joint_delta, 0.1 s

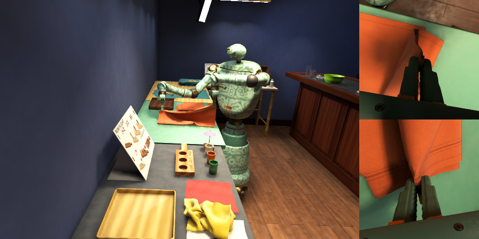R joints 58 3 37 67 134 131 146, 621 -365 85, 31 34 -89, 61 65 46, 8. L joints 103 14 -95 104 129 -106 76, 402 7 179, -5 3 -100, 73 68 -1, 5. Torso joints 308. Base. Camera 1962 1041 691, -70 -63 -33, -68 73 4

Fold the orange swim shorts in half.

R521487510471498463524498 L497516501487501493476502 B490490500
